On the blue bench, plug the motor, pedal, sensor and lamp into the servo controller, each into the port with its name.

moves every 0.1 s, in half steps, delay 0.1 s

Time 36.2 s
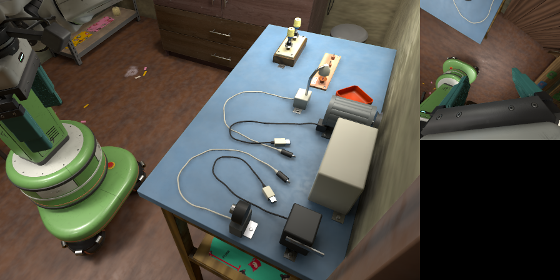C549 R428581332504600497520497402094e476543395

hold
B500504500
B501514500
B502527500
B502539500
B502548499
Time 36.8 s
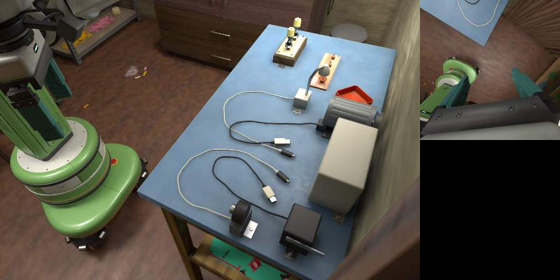C549 R432581339504600498521497402094e479543401

B503553499
B503555499
B503553500
B502548500
B502539500
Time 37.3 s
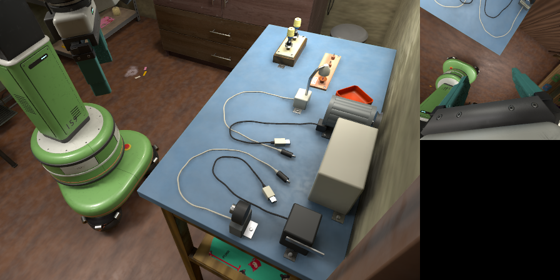C549 R445581364504600497520497402094e492543425

B501527500
B501513500
hold
hold
hold
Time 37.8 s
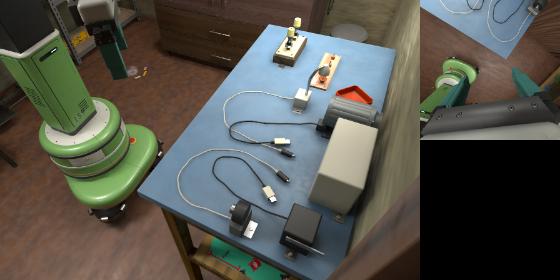C549 R450581372504600497520497402094e498543436

hold
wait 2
Re505520489
Re508536479
Re507542473
R510504501
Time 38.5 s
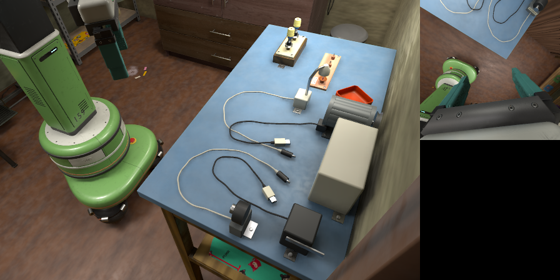C549 R450582372504600497520497402094e499549433

R528512501500502498500
R555522503499508490500
R577530504498516482500
R591536505498522476500
R597538504497524472500
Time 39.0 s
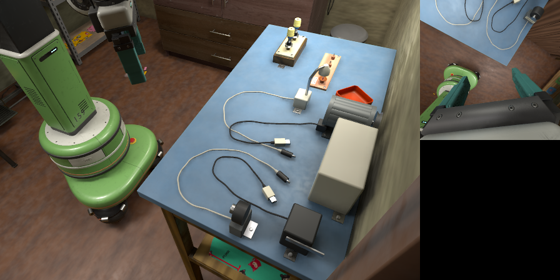C549 R463587373512599496512494401094e502555440

R599538502497526470500
R599536502495526468500e510512559
R599536502495526468500e506508562
R597534504495526470500
R597536502497526470500
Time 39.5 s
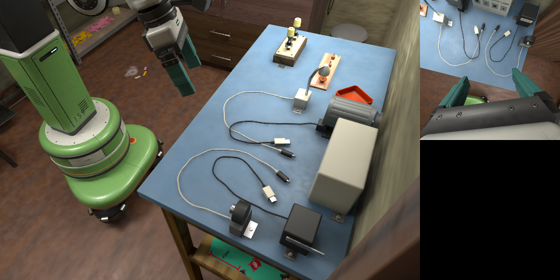C549 R489597374536592487486492401094e505560455

R597534502497526470500
R597534500495526470500
R597534500495526470500
R595536501495526470500e496528559
R593534501495524472500e496550557
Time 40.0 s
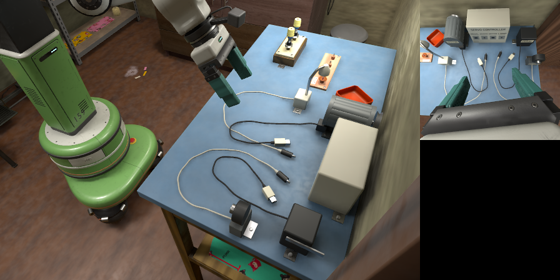C549 R515607374555579474462496408094e505568471

R579530502496518478500e496562543
R560524502499512486500e499550528
R538514500e499522512
R520508500e500508504
Re502504502
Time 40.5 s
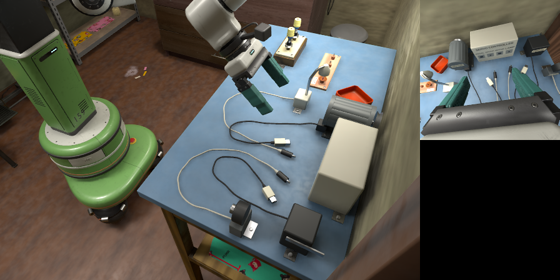C549 R531613375561571466451501413094e504577477

R502500500
hold
hold
hold
hold
R498502500498498498460
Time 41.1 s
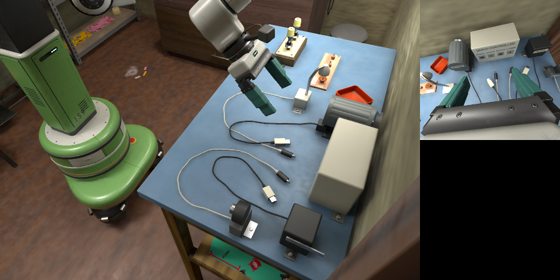C549 R532613375561571466451500413094e504578477

R498514500498494498460
R496530502500486496460
R494542503499476494500
R494550505497468492500
R495552507497464490460
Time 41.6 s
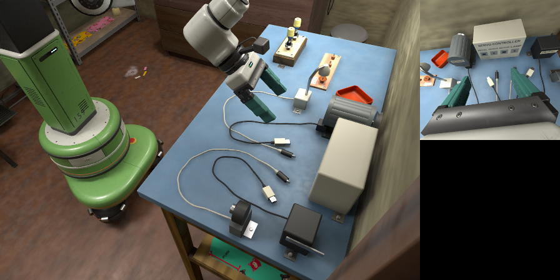C549 R531620375568568473462501407084e505580474

R495552507497462490460
R493552507499464490460
R495550507499468492500
R496540504499478494500
R498530500
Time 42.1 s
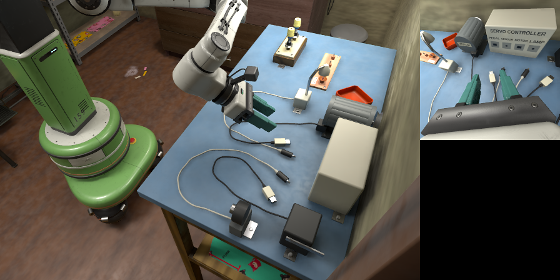C549 R530634377578562494493500400039e506589461

R498518500
R498508500500500500500
hold
hold
R500500500
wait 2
R506514499499500510492
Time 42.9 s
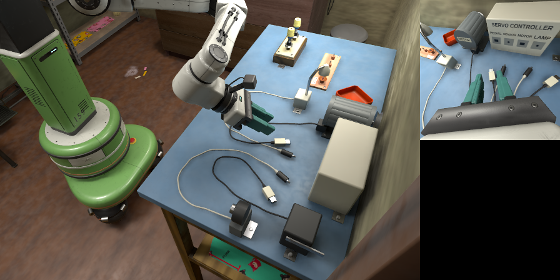C549 R529638377579561496495500400031e505592459

R512530499500500520500
R516540498501500528500
R518544498501500530500
R522546500502500524500
R524542500501500514500
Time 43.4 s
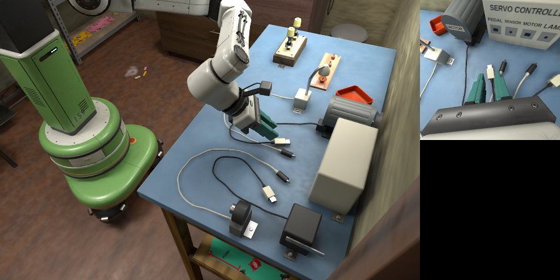C549 R533647377565576497495500400023e504597461

R518532500
R512522501
R506510499
hold
hold
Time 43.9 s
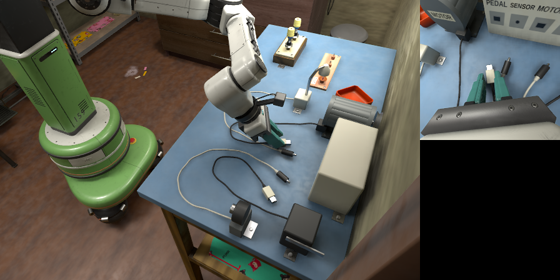C549 R537653377562579497495500400023e504600461

R500500500500500500477
hold
hold
hold
hold
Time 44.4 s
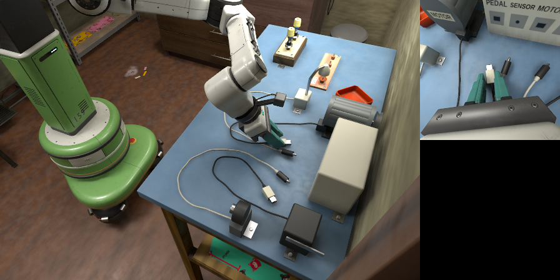C549 R537653377562579497495500400019e504600461

hold
hold
hold
R500484496
R499468490500504500500
R500456478500516500500
